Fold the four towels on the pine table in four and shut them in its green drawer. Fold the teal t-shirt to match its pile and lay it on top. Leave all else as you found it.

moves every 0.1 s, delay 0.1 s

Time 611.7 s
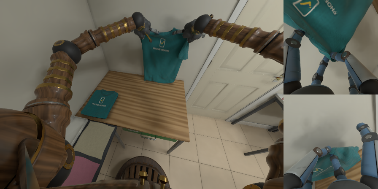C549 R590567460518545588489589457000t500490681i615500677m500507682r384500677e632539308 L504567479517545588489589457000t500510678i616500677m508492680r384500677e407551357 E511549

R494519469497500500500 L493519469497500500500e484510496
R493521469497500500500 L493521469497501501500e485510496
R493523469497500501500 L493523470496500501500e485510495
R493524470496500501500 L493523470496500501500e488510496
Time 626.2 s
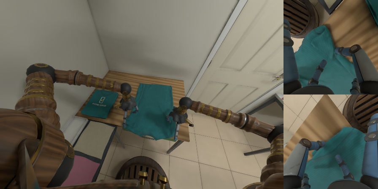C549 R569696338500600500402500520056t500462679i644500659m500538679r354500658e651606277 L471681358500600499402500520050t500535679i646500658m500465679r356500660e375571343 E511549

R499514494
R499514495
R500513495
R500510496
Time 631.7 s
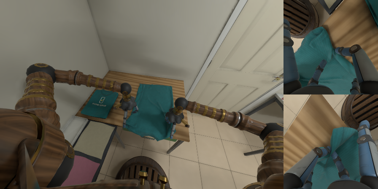C549 R560693337500600500402500520001t500491681i624500674m500512679r385500677e647607283 L471681358500600499402500520050t500535679i646500658m500465679r356500660e375571343 E511549

R486488502
R486488502
R486488502
R486487502
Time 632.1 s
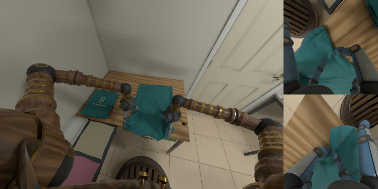C549 R553687338500600500402500520001t500491681i624500674m500512679r385500677e644607288 L471681358500600499402500520050t500535679i646500658m500465679r356500660e375571343 E511549

R486488502
R486488503
R486488502
R486488502
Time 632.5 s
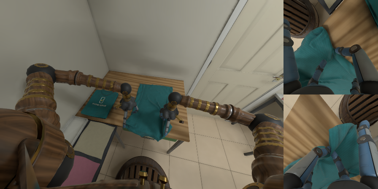C549 R547682340500600500402500520001t500491681i624500674m500512679r385500677e640606294 L471681358500600499402500520050t500535679i646500658m500465679r356500660e376571343 E511549

R486488502
R487488502
R489490502
R492493501
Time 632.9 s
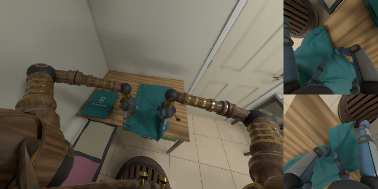C549 R542678341500600500402501520001t500491681i624500674m500512679r385500677e637605299 L471681358500600499402500520050t500535679i646500658m500465679r356500660e376571343 E511549

R496496500
hold
hold
hold
hold
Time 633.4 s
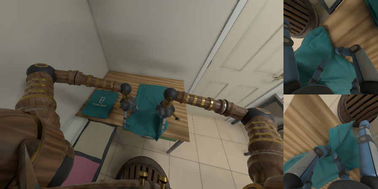C549 R541677341500600500402500520001t500491681i624500674m500512679r385500677e636605300 L471681358500600499402500520050t500535679i646500658m500465679r356500660e375571343 E511549

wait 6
R500503499500500499500
R501508499500500498500
R501513498500500497500
R501516498500500497500
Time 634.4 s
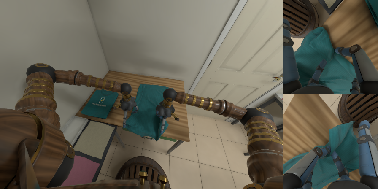C549 R541679341502600499402502520001t500491681i624500674m500512679r385500677e635606301 L471681358500600499402500520050t500535679i646500658m500465679r356500660e376571343 E511549

R502517498499500496500e493502506
R502517499499500496500e492502507
R502517499500500496500e492503506
R502517499500500496500
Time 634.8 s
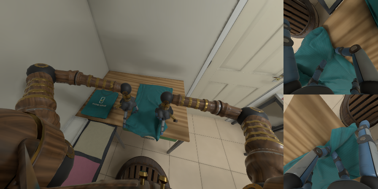C549 R542687341508600498402508520001t500491681i624500674m500512679r385500677e632607303 L471681358500600499402500520050t500535679i646500658m500465679r356500660e376571343 E511549

R503517498499500495500
R503518498499500495500
R502518499500500495500
R502517498499500495500
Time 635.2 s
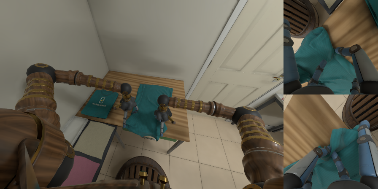C549 R543695341515599497403515520001t500491681i624500674m500512679r385500677e627610305 L471681358500600499402500520050t500535679i646500658m500465679r356500660e376571343 E511549

R502513498499500496500
R502509499500500497500
R502505499
hold
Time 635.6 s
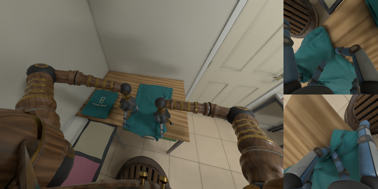C549 R544701341521598496404521520001t500491681i624500674m500512679r385500677e625611306 L471681358500600499402500520050t500535679i646500658m500465679r356500660e376571343 E511549

R500499499
hold
Rt500519488m500477485r499500500
R500498499t500508493i510500494m500488491r491500496
R500497499t500488498i517500488m501509497r480500489
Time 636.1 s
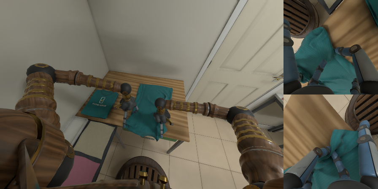C549 R544701341520598496404521520001t500491681i624500674m499512679r384500677e625611307 L471681358500600499402500520050t500535679i646500658m500465679r356500660e376571343 E511549

R499496499t500479498i514500490m501524500r477500486
R499496499t500475500i516500487m501527501r481500487
R500496499t500481500i509500492r486500489
R500496499t500490500i507500494m500509501r492500494
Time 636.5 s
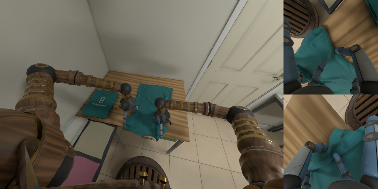C549 R544700341520598496404521520045t500469679i642500662m500533678r361500663e625611307 L471681358500600499402500520050t500535679i646500658m500465679r356500660e376571343 E511549

R500497500r495500496
R499497500
R499496499
R500496499
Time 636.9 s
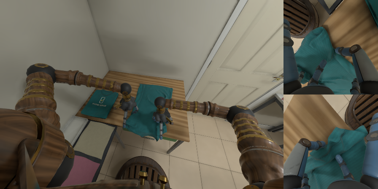C549 R543698341520598496404521520056t500462679i646500657m500538679r354500658e625610307 L471681358500600499402500520050t500535679i646500658m500465679r356500660e376571343 E511549

hold
R500499499
hold
hold
R504495499501500503500
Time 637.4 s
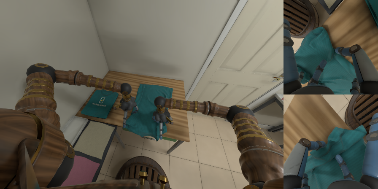C549 R543698341520598496404521520056t500462679i646500657m500538679r354500657e625610307 L471681358500600499402500520050t500535679i646500658m500465679r356500660e376571343 E511549

R509489499501500506500
R515484500502500511500
R519481500503500513500e537492467
R522482499502500511500
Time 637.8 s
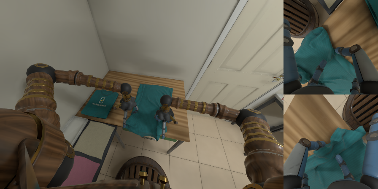C549 R548691341507600499402507520056t500462679i646500657m500538679r354500657e637608297 L471681358500600499402500520050t500535679i646500658m500465679r356500660e376571343 E511549

R522484499501500507500
R523486499
R524488498
R524489498
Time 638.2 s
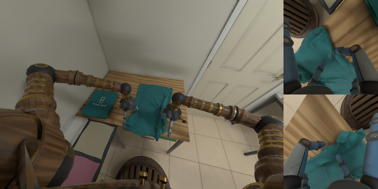C549 R558685341500600500402500520056t500462679i646500657m500538679r354500657e646604287 L471681358500600499402500520050t500535679i646500658m500465679r356500660e375571343 E511549

R524489498
R520491498
R514493498
R507496498
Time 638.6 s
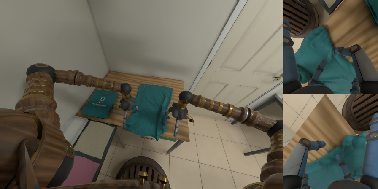C549 R566681341500600500402500520056t500462679i646500657m500538679r354500657e651600281 L471681358500600499402500520050t500535679i646500658m500465679r356500660e375571343 E511549

hold
hold
hold
R498500499500504500500m500499500 L497499500
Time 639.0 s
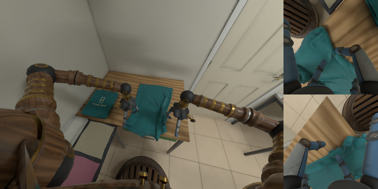C549 R567681340500600500402501520056t500462679i646500657m500538679r354500657e652600281 L471681358500600499402500520050t500535679i646500658m500465679r356500660e375571343 E511549

R497501498500508500500t500504499i499500501m500494498r502500502e498503502 L495498501
R495502497500513500500t500502500i499500500m500498500r500500501 L492497503
R493502496500516500500t500503499m500496499r501500501 L490496504
R492503495500518500500t500507497i497500502m500489496r505500504 L489496505
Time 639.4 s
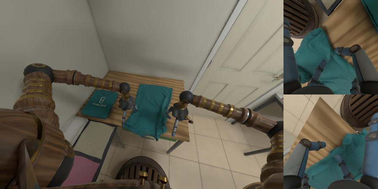C549 R565682340500600499407500538051t500465678i643500661m500535678r354500658e650603281 L468680359500600499402500520050t500535679i646500658m500465679r356500660e373570342 E511549

R492503495501518500500t500501500i503500497m500499500r501500500 L489496505
R492502496501517500500t500504499i503500497m500494498r499500499 L490496504e494494496
R493502496500517500500t500496502i507500494m500504502r493500494 L490496504e494494496
R493503496500518500500i505500496m500504502r495500496 L489496505e495495496
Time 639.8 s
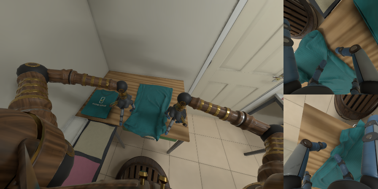C549 R562683338500600500421500561041t500468677i640500663m500529676r360500663e648610280 L463679362500600500402500520050t500535679i646500658m500465679r356500660e370567339 E511549

R492503495500518500500r495500496 L489496505e495496496
R493503495500518500500t500499501i504500496r497500497 L489496504e496497496
R493503495500518500500 L490497504e493497495
R493503495500517500500r497500497 L490496505e495497496
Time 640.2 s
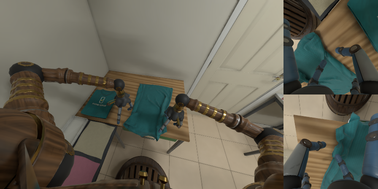C549 R559685336500600500442500581049t500465679i645500658m500534679r357500660e645616278 L458678364500600500402500520050t500535679i646500658m500465679r356500660e367565337 E511549

R492504495500517500500i501500499r496500496 L489497504e494498496
R492505496500518500500 L489496504e495497495
R492507495500518500500 L488496505e494494495
R491509495500517499500 L488496505
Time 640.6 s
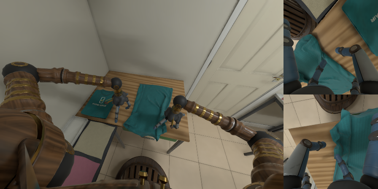C549 R555688335500600500466500594049t500465679i646500657m500534679r357500660e641624277 L453676367500600499402500520050t500535679i646500658m500465679r356500660e364563334 E511549

R491509495500517499500r497500497 L487495505
R491510495501517500500 L487496505
R491511495501517500500 L488496505
R493512495500515500500e491515496 L491496504
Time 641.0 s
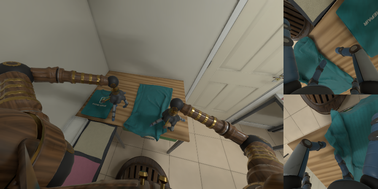C549 R551693333500600500492500600049t500465679i646500657m500534679r358500661e636632274 L448675369500600499402500520050t500535679i646500658m500465679r356500660e361562331 E511549

R495513496500511500500r497500497 L493497503
R497513497500506500500 L496498501
R499514499 L498498500
R500515499r497500497
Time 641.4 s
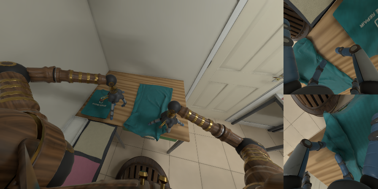C549 R550698332501600499503501600049t500465679i646500657m500534679r359500662e634636273 L446674371500600499402500520050t500535679i646500658m500465679r356500660e359561330 E511549

R500514498
R500511499r497500497
R500508499m500501500r497500497
R501504499r497500497
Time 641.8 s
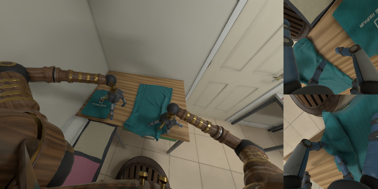C549 R549704332500600499503501600049t500465679i646500657m500534678r361500663e633637271 L445674371500600499402500520050t500535679i646500658m500465679r356500660e359561330 E511549

R501501499r497500497
Rr497500497
Rm499501501r496500496
hold
Rr494500495
Rm500501501
